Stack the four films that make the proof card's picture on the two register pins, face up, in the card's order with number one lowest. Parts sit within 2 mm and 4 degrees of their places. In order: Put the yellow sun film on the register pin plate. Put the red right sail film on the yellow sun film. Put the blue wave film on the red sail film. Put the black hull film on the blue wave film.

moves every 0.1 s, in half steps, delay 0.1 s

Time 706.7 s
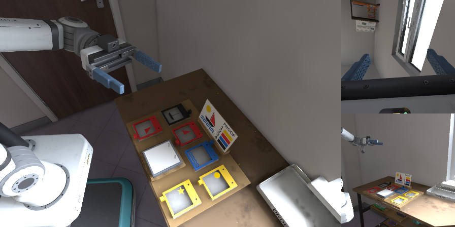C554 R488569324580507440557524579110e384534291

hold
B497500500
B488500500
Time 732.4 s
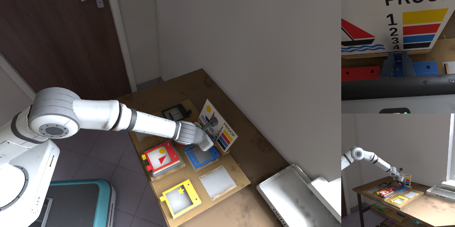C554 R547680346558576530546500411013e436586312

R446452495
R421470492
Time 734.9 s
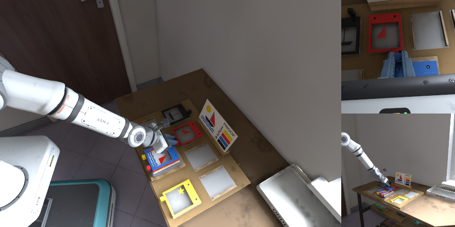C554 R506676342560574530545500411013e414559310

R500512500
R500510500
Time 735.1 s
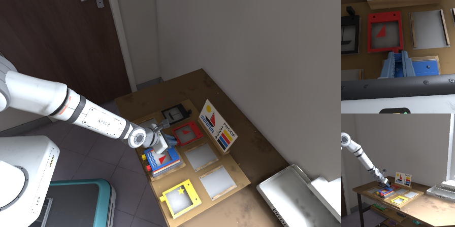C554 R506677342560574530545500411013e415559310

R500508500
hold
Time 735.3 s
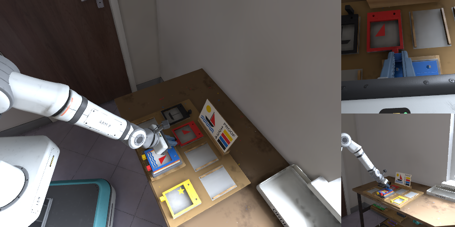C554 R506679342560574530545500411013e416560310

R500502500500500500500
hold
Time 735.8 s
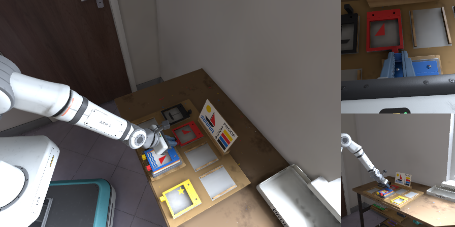C554 R506679342559575530545500411013e416560310

hold
R500500500
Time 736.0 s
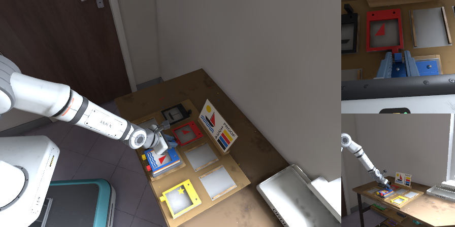C554 R506679342559575530545500411027e416560310

hold
hold
R498496500
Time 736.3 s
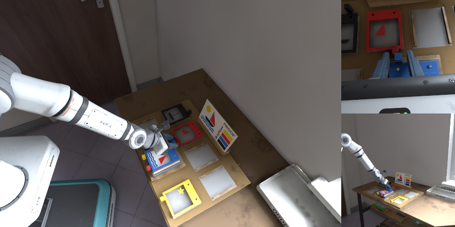C554 R506679342559575530545500411033e416560310

R494480500
R488464501
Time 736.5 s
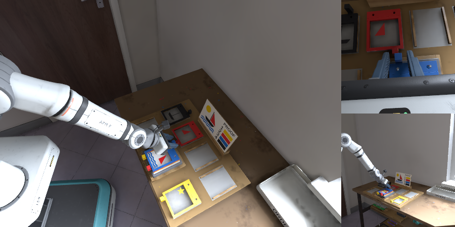C554 R506679342559575530545500411033e416560310

R491458513500500498500
R498466530502500496500
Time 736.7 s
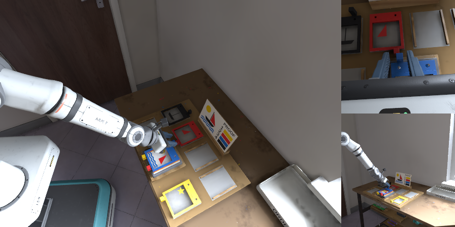C554 R504674342559575530545500411033e413558310

R509484552502500496500
R518502567504500494500
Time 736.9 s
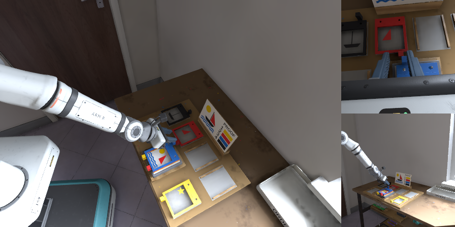C554 R504671346561573530545500411033e411556311

R525514581506498492500
R529516590507498490500
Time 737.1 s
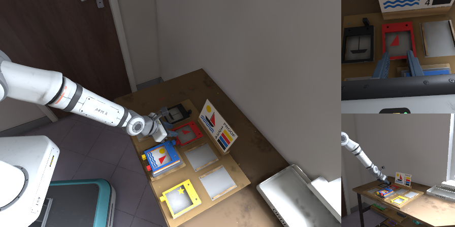C554 R507672354562572531545500411033e412558314

R529516594507500488500
R529516592505500488500
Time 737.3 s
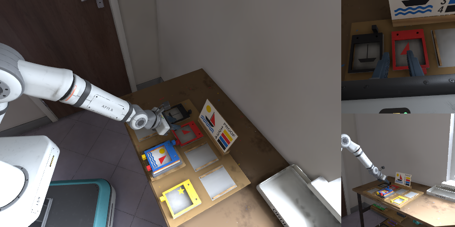C554 R510674364565568533546500411033e414561319

R527514585505500490500
R522512573506500492500
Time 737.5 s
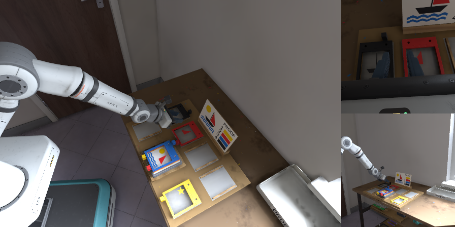C554 R513676373568565534545500411033e417566325

R517510557504500494500
R512508541
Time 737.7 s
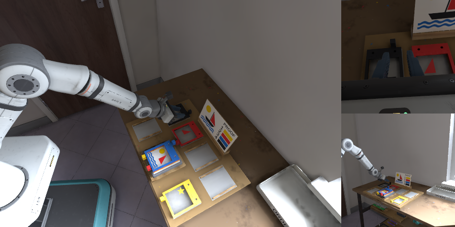C554 R515677381570562535545500411033e418570329

R507504522502500498500
hold
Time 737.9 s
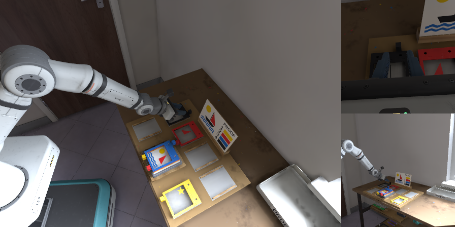C554 R516678385570562535545500411033e419572332

hold
R498498500
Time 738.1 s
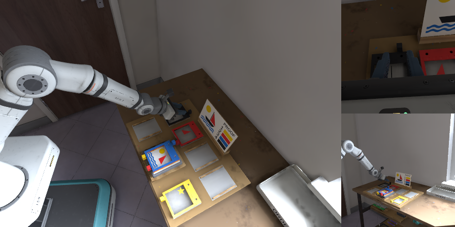C554 R516678385570561536545500411033e419573332

R502500502
R516512507
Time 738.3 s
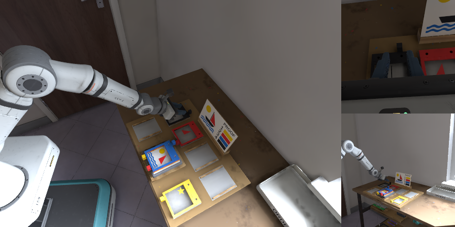C554 R516678385570561536545500411033e419573332

R531526512
R541536516
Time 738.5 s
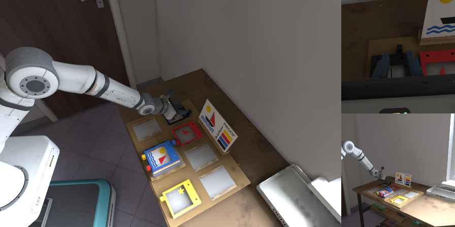C554 R519680386570561536545500411033e420574333

R541534518
R535528514
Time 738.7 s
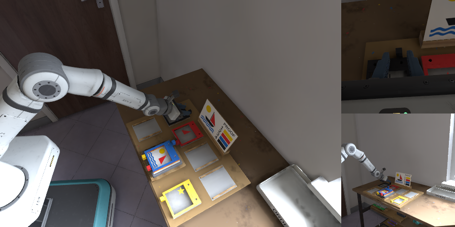C554 R523684388570561536545500411033e423579334

R525522511
R512510505
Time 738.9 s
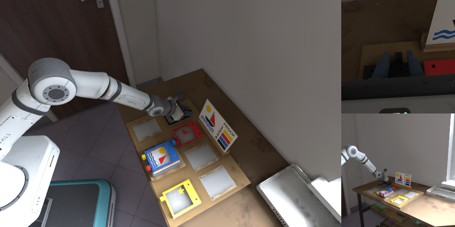C554 R527687389570561536545500411033e426584336

R504502502
hold
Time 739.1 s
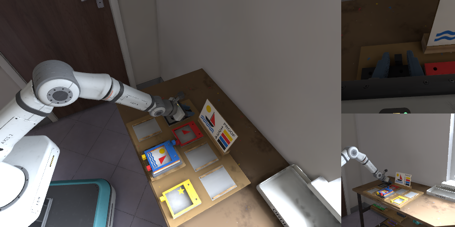C554 R528688390570561536545500411033e427586336

hold
R500500500498500500467
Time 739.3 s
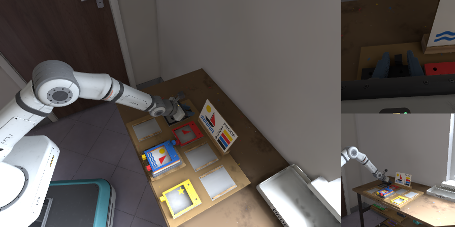C554 R528687390570561536545500411033e427586336

hold
hold
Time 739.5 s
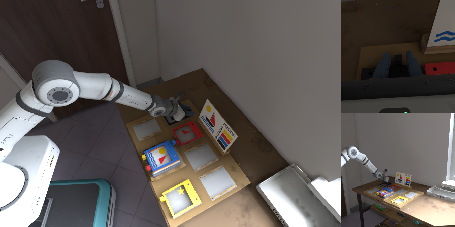C554 R528687390570562535545499411026e427586336

hold
hold
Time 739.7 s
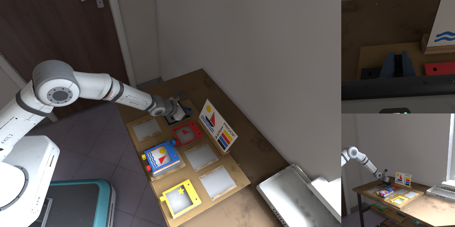C554 R528688390570562535545499411013e427586336

hold
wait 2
R500482500
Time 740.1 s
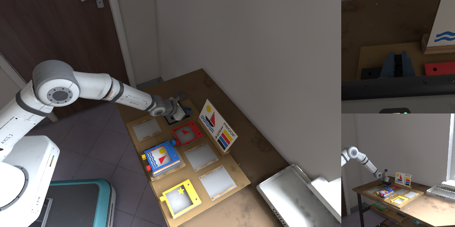C554 R528688390570562535545499411013e427586336

R498462498
R495444486
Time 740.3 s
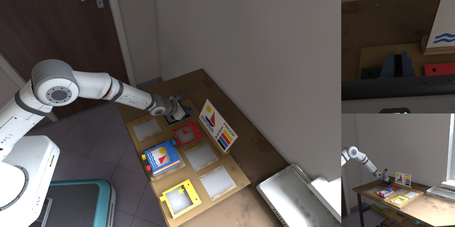C554 R528685390570561535545499411013e427585336

R492438468
R485444443
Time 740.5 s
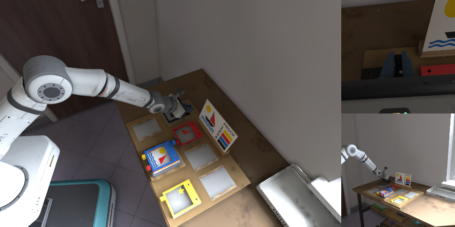C554 R527679388570562535545499411013e425581335

R479456421
R477474405
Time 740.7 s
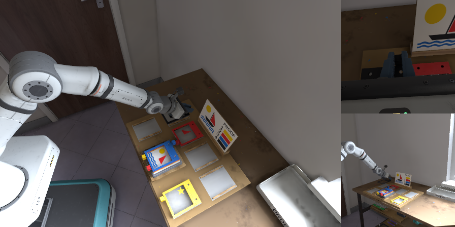C554 R525673381570562535545499411013e422575331

R474486399
R474496397
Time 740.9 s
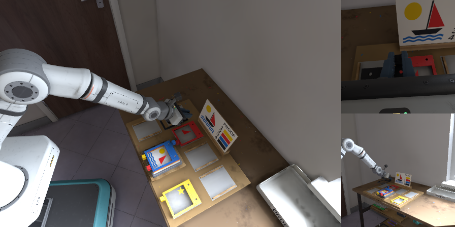C554 R523671371570562536545500411013e420570325

R474498397
R474502397
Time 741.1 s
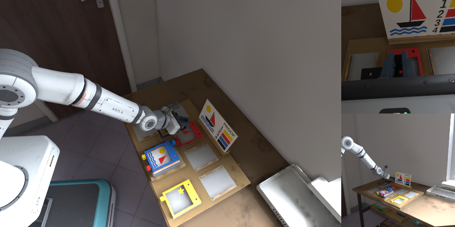C554 R520671360570562536546500411013e419566319

R474500399
R477500407
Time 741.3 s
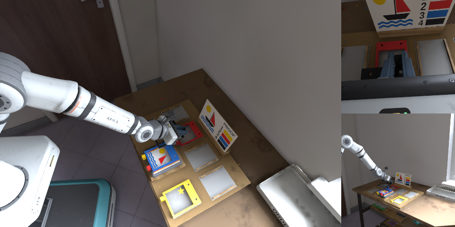C554 R517671349570562536546500411013e418563313

R479500417
R484500435
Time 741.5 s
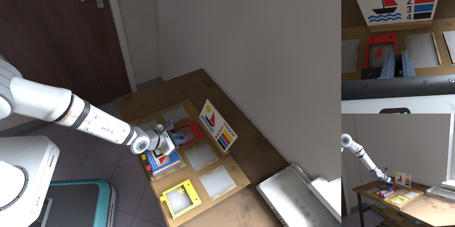C554 R515671339570562536546500411013e417561308

R487500453
R493504474
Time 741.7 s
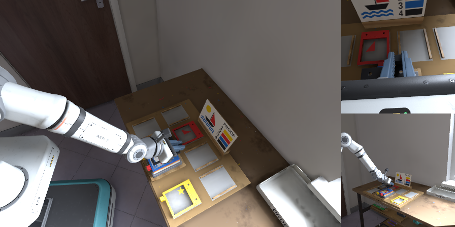C554 R513671333570562536546500411013e416560304

R500508492
hold
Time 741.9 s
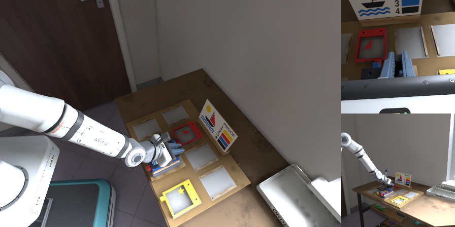C554 R513671330570562536546500411013e416559302

hold
hold
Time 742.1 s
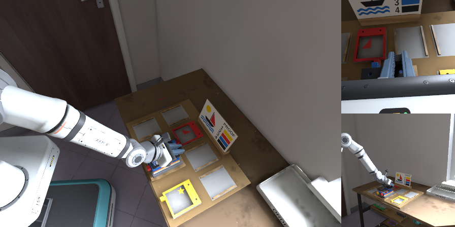C554 R513672331570562536546500411013e417560302

R498500500
R498504498
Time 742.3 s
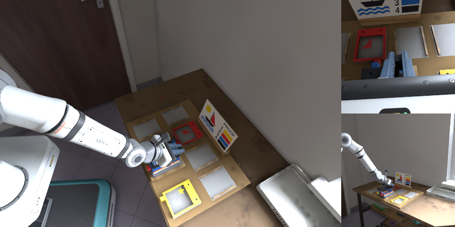C554 R513672331570562536546500411013e417560302

R498508496500502500500
R498510496
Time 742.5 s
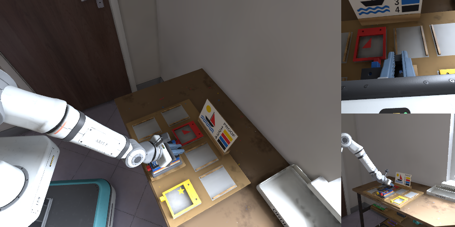C554 R513672330570562536545500411013e417560302

R500512500
R500512500
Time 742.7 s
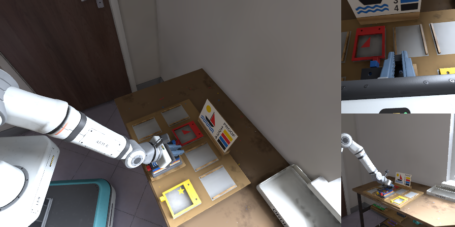C554 R513674330571562535545500411013e417560302

R500512500
R498510500
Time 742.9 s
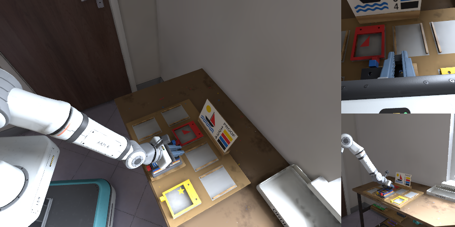C554 R513675330570562535545500411013e418561303

R500510500
R500512500
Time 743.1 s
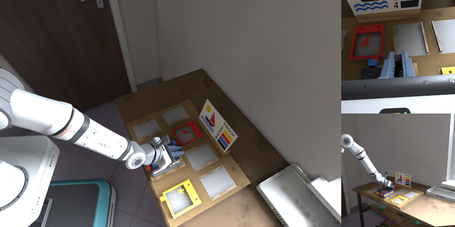C554 R513676330571562535545500411013e419562303

R500510500
hold
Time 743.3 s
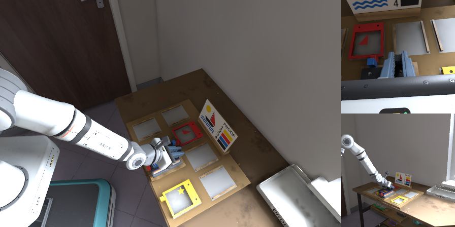C554 R513678330570562535545500411013e420563303

hold
hold
R500500500500500500520
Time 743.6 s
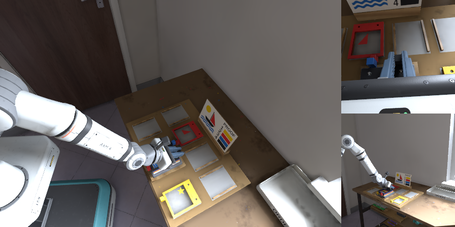C554 R513678330570562535545500411013e420563303

hold
hold
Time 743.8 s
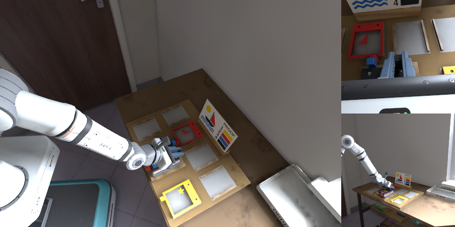C554 R513678330570562535545500411015e420563303

hold
hold
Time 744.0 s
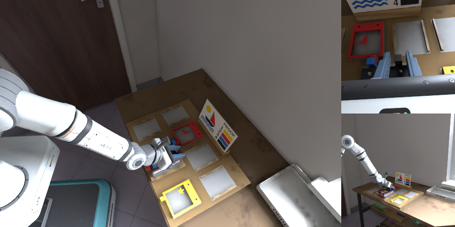C554 R513678330570562535545500411033e420563303

hold
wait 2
R488478495
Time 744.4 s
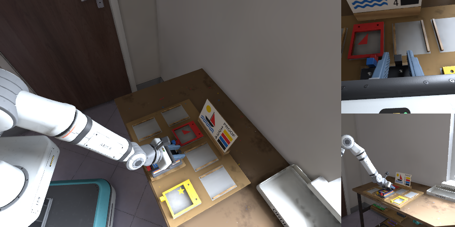C554 R513678330570562535545500411033e420563303

R473456488
R457440478
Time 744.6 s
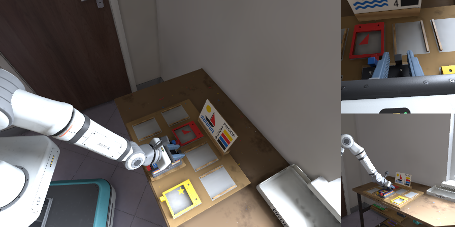C554 R511675329570562535545500411033e419562303

R446438473
R436446468
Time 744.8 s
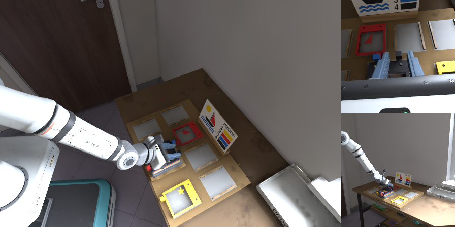C554 R506669327571562535545500411033e413557301

R428454466
R426462464
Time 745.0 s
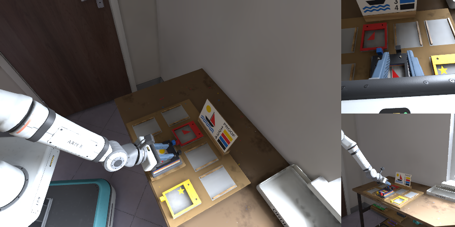C554 R499663323571562535545500411033e406551299

R428466466
R440474471
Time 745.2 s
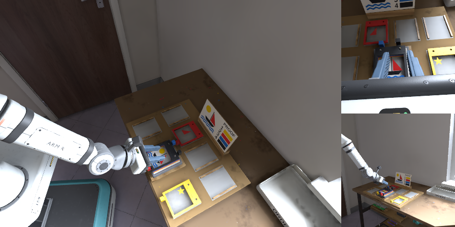C554 R491659319571562535545500411033e398546297

R457480480
R479490489
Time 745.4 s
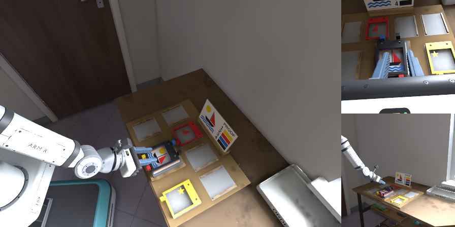C554 R485656317571562535545500411033e392543295

hold
R500500500
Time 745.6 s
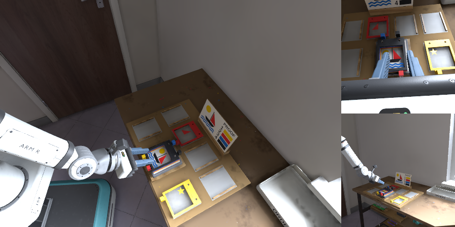C554 R484655316571562535545500411033e389542294

hold
hold
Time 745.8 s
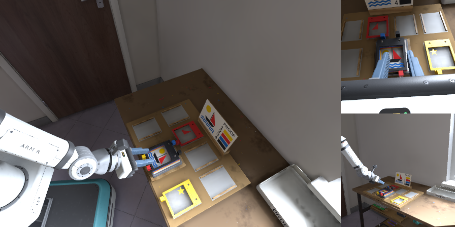C554 R484655316570562535545500411033e389542294

hold
hold
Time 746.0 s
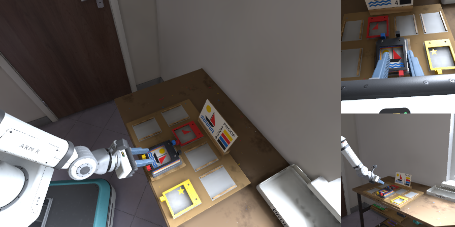C554 R484655316570562535545500411033e389542294

hold
hold
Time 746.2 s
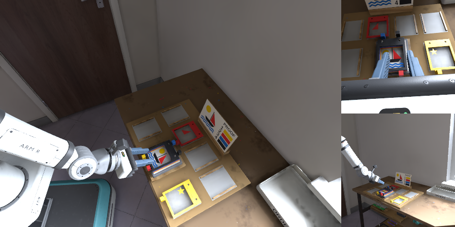C554 R484655316570562535545500411033e389542294

hold
hold
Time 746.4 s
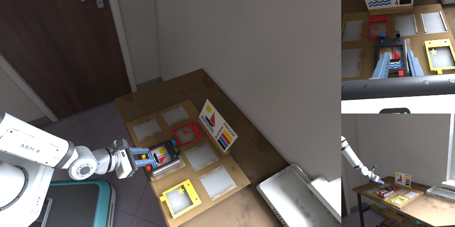C554 R484655316570562535545500411033e389542294

R500500500
